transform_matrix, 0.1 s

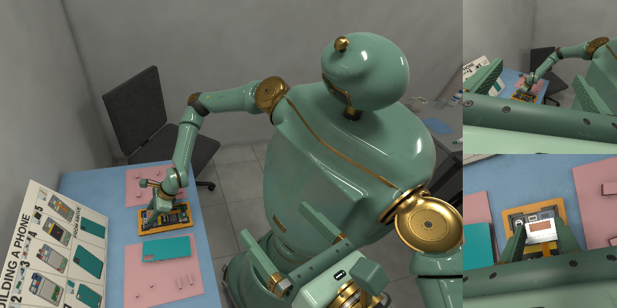R 462 -320 36, 49 -14 -86, -26 -97 0, 46. L 345 128 547, 3 -100 -10, -99 -2 -10, 110. Base. Camera 542 258 898, -41 -58 -70, -86 50 9
right matrix: 0.829 -0.262 0.494 0.462 -0.224 -0.965 -0.135 -0.320 0.512 0.001 -0.859 0.036; gripper: 0.046
left matrix: -0.097 -0.995 0.026 0.345 -0.097 -0.017 -0.995 0.128 0.991 -0.099 -0.095 0.547; gripper: 0.110
base: 0.000 0.000 0.000

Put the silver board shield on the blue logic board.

right matrix: 0.829 -0.262 0.494 0.462 -0.224 -0.965 -0.136 -0.320 0.512 0.002 -0.859 0.034; gripper: 0.041
left matrix: -0.097 -0.995 0.026 0.345 -0.097 -0.017 -0.995 0.128 0.991 -0.099 -0.095 0.548
